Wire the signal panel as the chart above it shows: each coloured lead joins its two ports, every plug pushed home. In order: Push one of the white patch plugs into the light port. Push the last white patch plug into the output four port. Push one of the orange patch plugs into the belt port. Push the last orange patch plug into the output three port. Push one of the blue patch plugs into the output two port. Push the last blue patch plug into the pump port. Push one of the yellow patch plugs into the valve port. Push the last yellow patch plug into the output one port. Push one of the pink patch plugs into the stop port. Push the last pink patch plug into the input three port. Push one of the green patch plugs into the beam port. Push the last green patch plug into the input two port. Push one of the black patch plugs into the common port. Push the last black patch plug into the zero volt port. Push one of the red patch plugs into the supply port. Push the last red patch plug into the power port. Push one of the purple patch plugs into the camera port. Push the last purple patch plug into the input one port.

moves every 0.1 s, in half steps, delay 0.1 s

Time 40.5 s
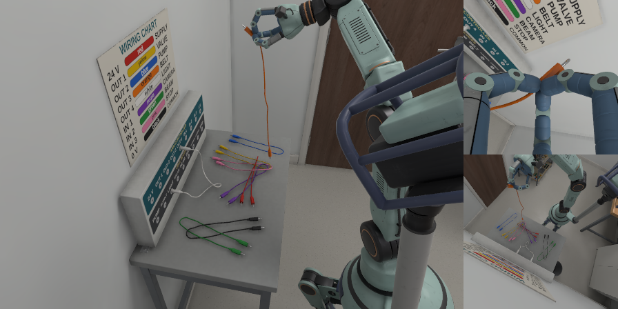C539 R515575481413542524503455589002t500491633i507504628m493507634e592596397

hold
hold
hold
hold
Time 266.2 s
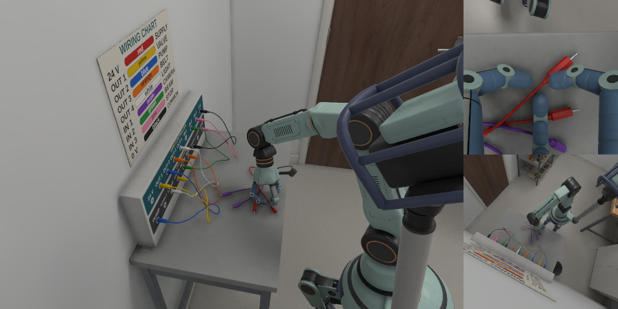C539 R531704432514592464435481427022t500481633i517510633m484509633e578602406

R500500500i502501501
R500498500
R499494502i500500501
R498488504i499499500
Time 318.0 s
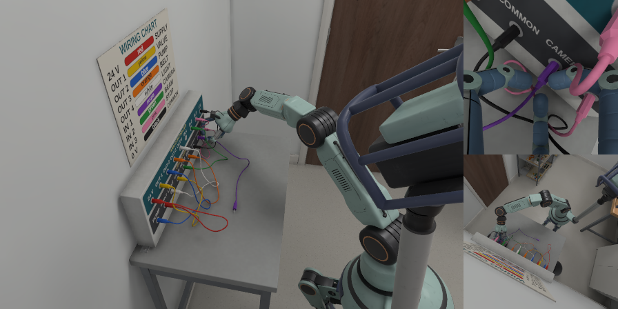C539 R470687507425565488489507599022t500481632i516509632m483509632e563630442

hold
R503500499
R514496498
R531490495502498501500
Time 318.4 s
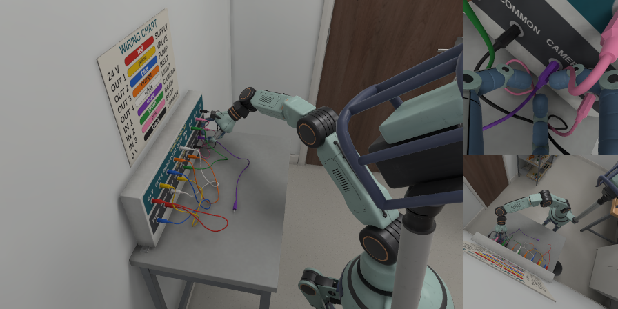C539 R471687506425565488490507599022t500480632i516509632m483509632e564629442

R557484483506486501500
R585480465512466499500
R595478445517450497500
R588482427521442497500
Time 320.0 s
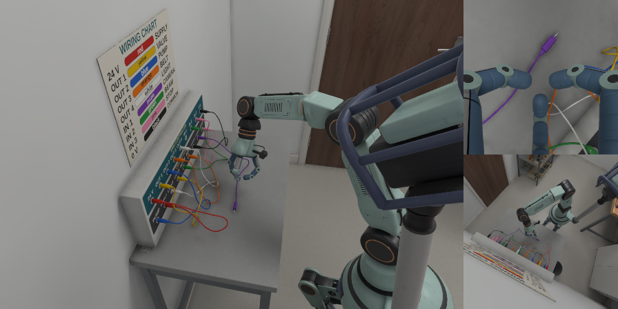C539 R503687441489590459404479479022t500480632i516509632m483509632e572606412

R487516476510474498500
hold
R498502499500498500500
hold
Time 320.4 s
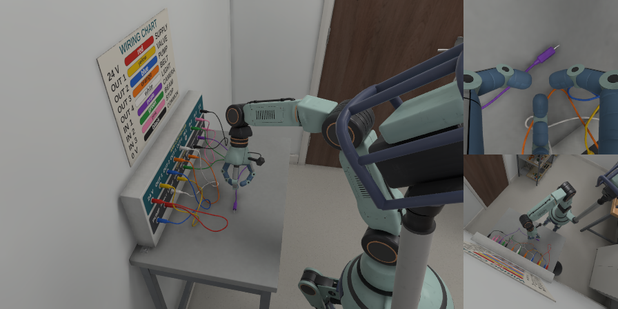C539 R502689438494592462407481467022t500480632i516509632m483509632e571606411

R500500500
R499514493500500500500
R497540483
R496554476500498500500
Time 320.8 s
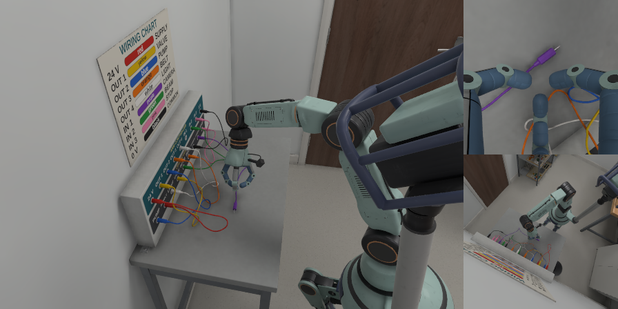C539 R501693437495592461407481467022t500480632i516509632m483509632e570607411

R496554476
R498544481
R497532488
R499524493
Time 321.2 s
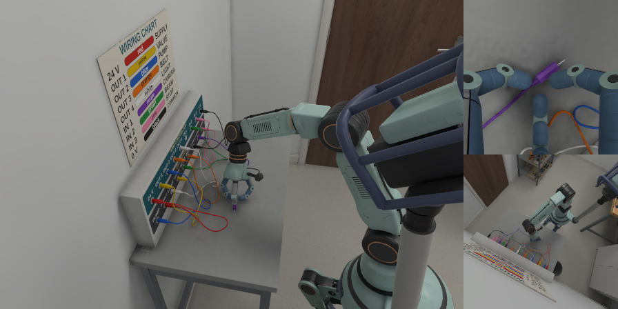C539 R501703432495592461408481466022t500480632i516509632m483509632e568608411

R499522497
R501518498t500505500i496498500m504498500
R500516500i497499502m504498501
R500516500
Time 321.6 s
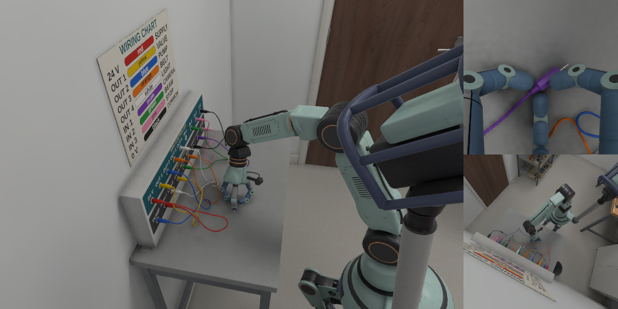C539 R501705432494592461408480466017t500485632i517510630m486508632e567608411

Rt500503501m503498501
Rt500503501m504498501
Rt500503500i502501502m504497500
R500514500t500499500m502499500
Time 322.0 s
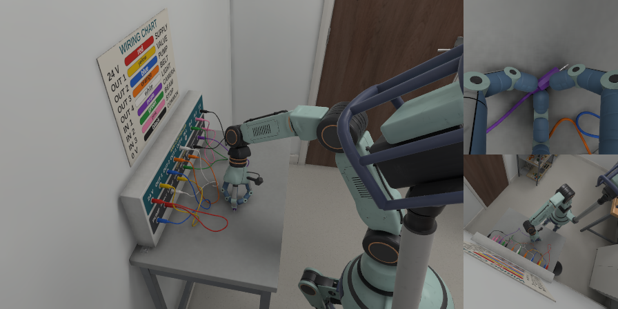C539 R501705432494592461408480467013t500488632i517510630m491506633e567608411

R500510500t500501499i498499501m502498498
R501506498t500503498i494497499m505496496
R500500496t500505497i492496498m507495494
R500488496
R500474496t500506497i495497499m508495494
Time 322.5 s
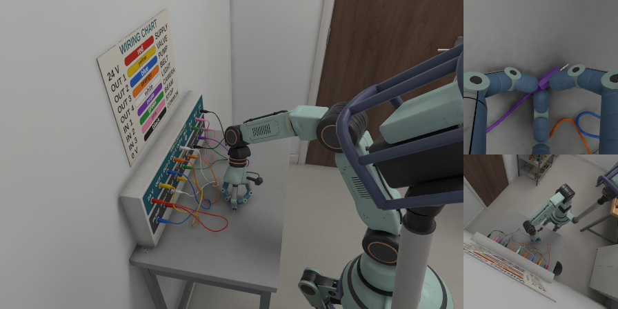C539 R501705432495592461408481467010t500488632i514508629m491506632e568608411

R502460496t500504498i501501502m505495496
R501450498
R500458500m505494495
R500480500t500504498i498499500m506495495
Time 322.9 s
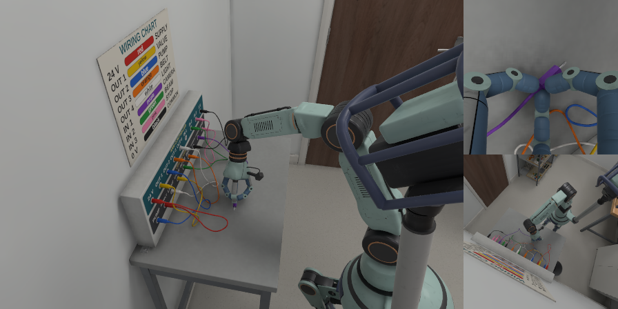C539 R501696431495592462408481467008t500489632i512507629m491507633e571606409

hold
hold
hold
R501468507499514502500
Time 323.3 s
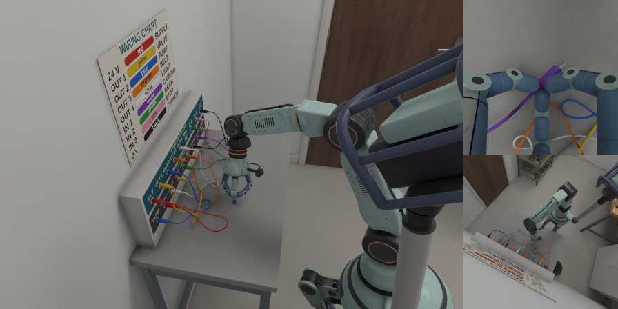C539 R501694431495592462408481467007t500489632i512507629m491507633e571606409

R502436514498528504500
R508424526496542505500
R507428537496554505500
R507436545495558506500
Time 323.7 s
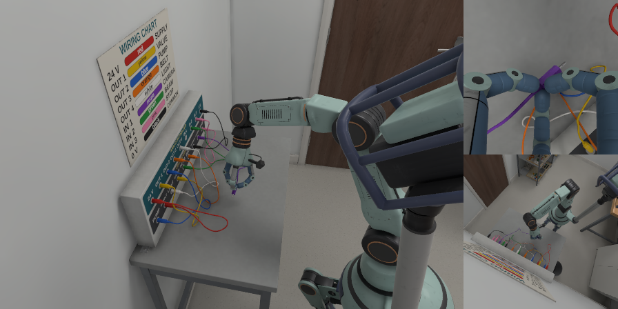C539 R501681435483591463403478491007t500489632i512507629m491507633e578602405

R505442551495558506500t500505497i498499499m507494494
R500450555495558506500i497498499m508493494
R495458557495560506500t500506497i496498499m509493493
R490466559497560507500
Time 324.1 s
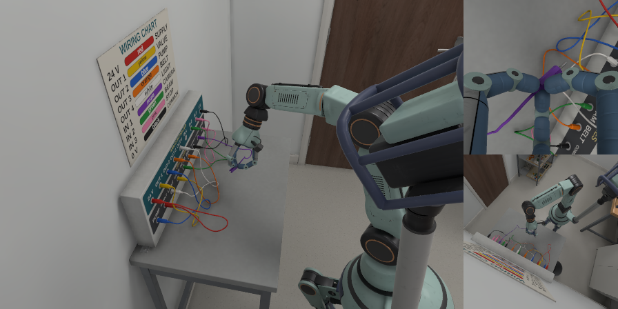C539 R501669447463589471410474535006t500490632i511506629m491507634e584599403

R481472559497558507500t500506496i497498499m509492492
R469478561497560507500t500507496m510492492
R458486560495560506500
R442494557495558506500
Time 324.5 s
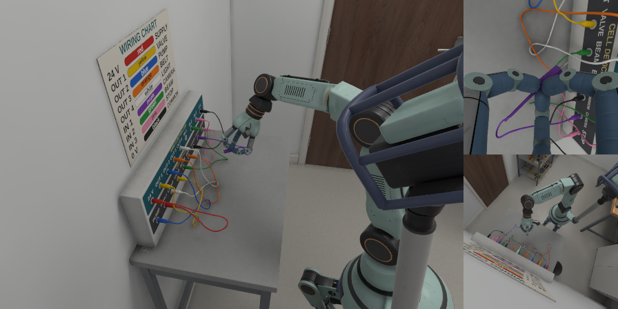C539 R495663461450586489436472572004t500490632i509505628m492507634e584599404

R426504554497558507500
R412510545499550506500t500507496i498499500m509492492
R409512532500538504500
R424510521500524504500
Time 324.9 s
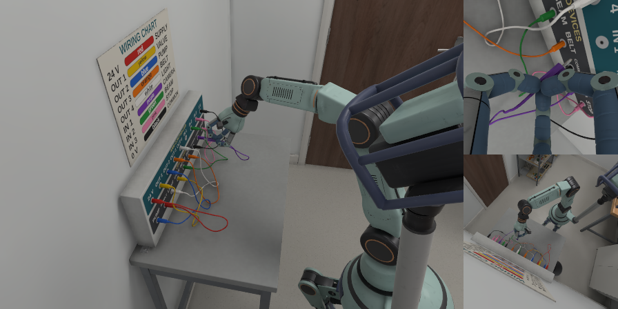C539 R479664472446584507470473591002t500492632i508504627m494507633e575604410

R447506513501510503500
R476504504
R491502500t500505497i500500501m507492494
hold
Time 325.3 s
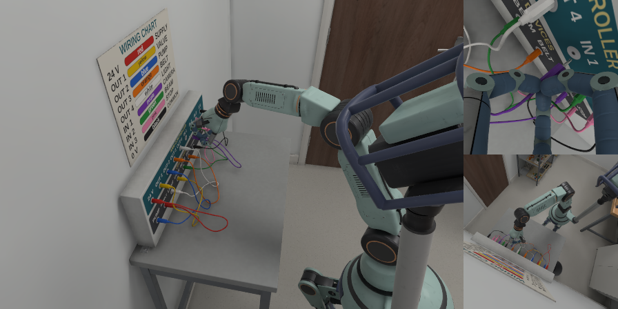C539 R469665475446583511477472593002t500492633i508504628m494507634e570607412

hold
hold
R500502500498504495500
R501504498497508488500
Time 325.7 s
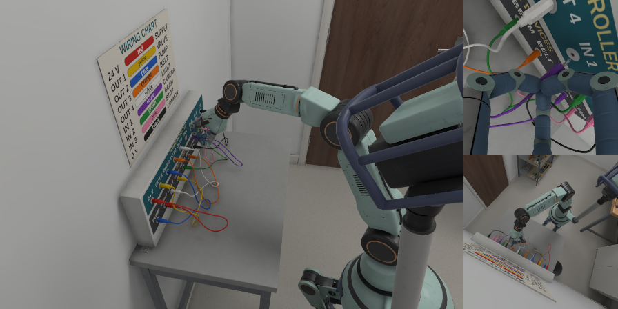C539 R469665475446583512477472593002t500492633i508504628m494507634e570608413

R501504498497510483500
R500504500497510483500
hold
hold
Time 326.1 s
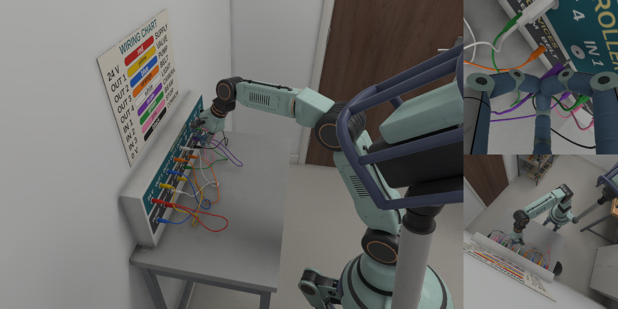C539 R469666475456589513481477595002t500492633i508504628m494507634e566610414

hold
hold
hold
R490494498499500497500
R482490496500500496500
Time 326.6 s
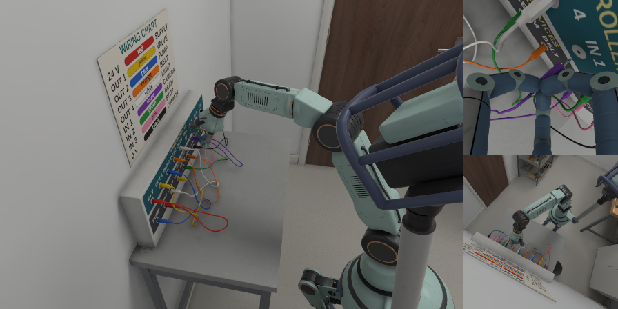C539 R469666475457589513481477595002t500492633i508504628m494507634e565611414

R485498499
R494506504
R499506506
R497506505
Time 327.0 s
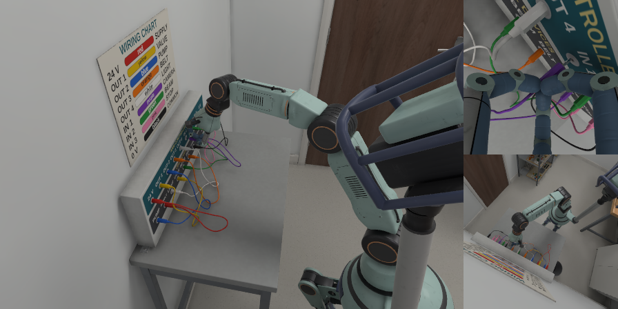C539 R467666475458590513481477595002t500492633i508504628m494507634e563612416

R494502504500500504500
R493498501501500507500
R494496499504498511500
R494498499503498512500
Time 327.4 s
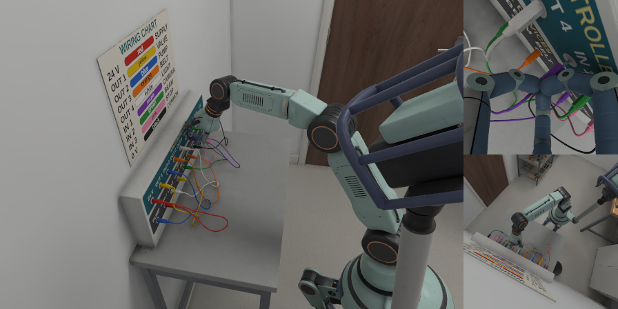C539 R466666475455588513481476595002t500491633i508504628m494507634e564612415

R497498501503500508500t500506496i498500500m508492493
Rt500507495i497499499m509492492
Rt500508494m510491491
hold
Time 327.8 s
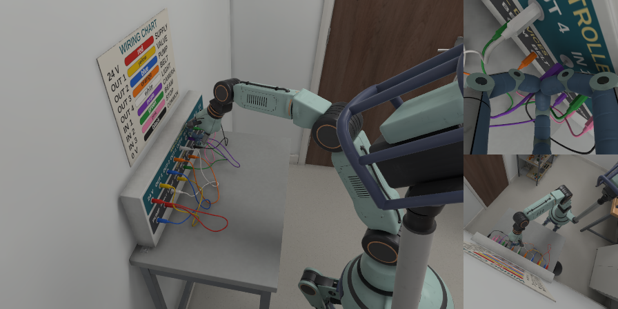C539 R465666476451586515482473595002t500491633i507504629m493507634e566610414

hold
R491498500502500510500t500508495
R487498500505500522500
R484498501507500528500t500507495m509492492
R478498505509500528500t500508495m510492492
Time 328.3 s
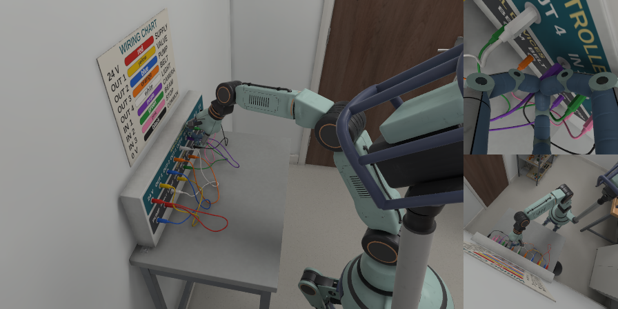C539 R464665476442580517485470594002t500491633i507504629m493506634e569608412

R475502506508500526500m511492491
R478504505508500521500i498499499
R478502505505500513500t500508496i499500500m510492493
R482502505t500506497i502501501m508494495
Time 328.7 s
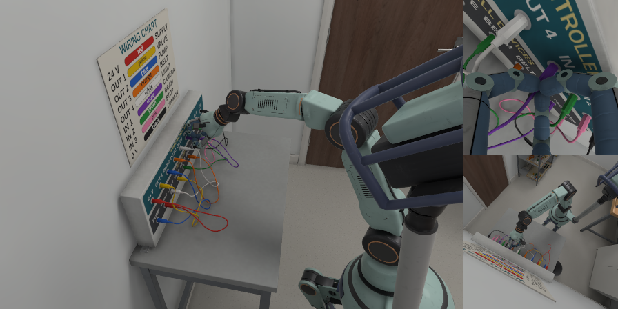C539 R462665476430568520491463592002t500491633i507504629m492506634e572605410

R495502502
R505502498
R508502497
Rt500506497i499500500m508492494
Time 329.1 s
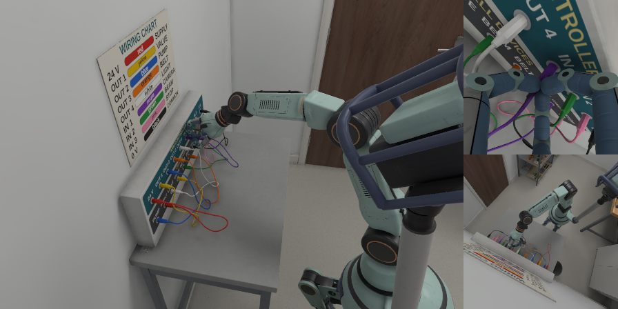C539 R463665476429567520491462592002t500492633i508505629m493508634e574604409

R503500499t500506496i498499499m508492493
Rm509491492
Rt500507495i497499498
Rt500503497i500500499m505494494
Rt500495499i505503502m497499497
Rt500489500i508505503m491502498
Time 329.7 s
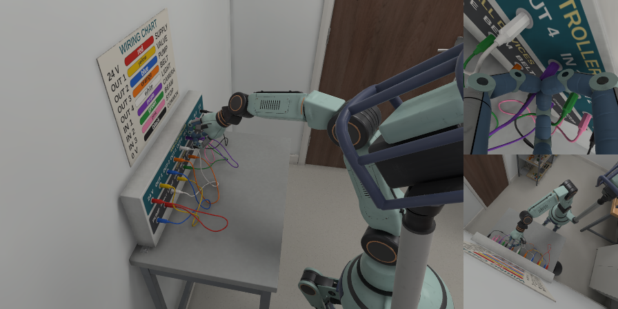C539 R463665476429568521491462592002t500492633i508505629m493508634e574605409

Rt500489500i508505503m490502499
Ri505503502m492502500
Rt500498500
Rm499500500
